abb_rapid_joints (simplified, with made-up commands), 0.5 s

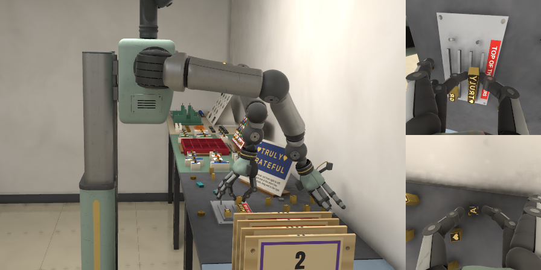R joints 87 11 -127 75 -38 -21 -127, 685 -68 42, 50 4 -86, 18 -98 6, 33, tips 0 -26 145, 23 99 132, 0 24 147, -23 100 132. L joints 84 4 -112 95 -68 2 1, 383 -27 61, -17 1 -99, 99 0 -17, 15, tips 0 17 144, 23 -79 145, 0 -15 146, -23 -78 145. Torso joints 810. Base. Camera 52 -1687 611, 11 98 -19, 99 -11 2
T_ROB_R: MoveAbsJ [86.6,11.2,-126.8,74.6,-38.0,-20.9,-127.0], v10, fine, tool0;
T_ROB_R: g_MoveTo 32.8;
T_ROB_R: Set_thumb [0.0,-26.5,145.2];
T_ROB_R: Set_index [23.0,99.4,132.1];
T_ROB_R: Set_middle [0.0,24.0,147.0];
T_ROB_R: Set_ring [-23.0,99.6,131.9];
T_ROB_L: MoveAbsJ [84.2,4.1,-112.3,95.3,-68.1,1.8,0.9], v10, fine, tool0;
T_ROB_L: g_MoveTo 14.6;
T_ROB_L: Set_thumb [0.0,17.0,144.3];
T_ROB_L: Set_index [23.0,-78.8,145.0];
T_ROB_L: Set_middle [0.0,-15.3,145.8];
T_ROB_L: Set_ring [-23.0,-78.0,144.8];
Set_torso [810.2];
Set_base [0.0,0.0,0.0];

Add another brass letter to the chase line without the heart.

T_ROB_R: MoveAbsJ [83.0,11.9,-123.5,72.2,-38.0,-22.5,-130.9], v30, fine, tool0;
T_ROB_R: g_MoveTo 2.7;
T_ROB_R: Set_thumb [0.0,-15.6,145.2];
T_ROB_R: Set_index [23.0,102.7,129.0];
T_ROB_R: Set_middle [0.0,13.1,147.0];
T_ROB_R: Set_ring [-23.0,102.7,129.1];
T_ROB_L: MoveAbsJ [82.8,2.9,-113.3,92.9,-67.1,1.0,-0.2], v30, fine, tool0;
T_ROB_L: g_MoveTo 0.4;
T_ROB_L: Set_thumb [0.0,6.8,139.9];
T_ROB_L: Set_index [23.0,-79.5,144.5];
T_ROB_L: Set_middle [0.0,0.4,138.7];
T_ROB_L: Set_ring [-23.0,-77.6,145.0];
Set_torso [811.6];
Set_base [0.1,0.0,0.0];
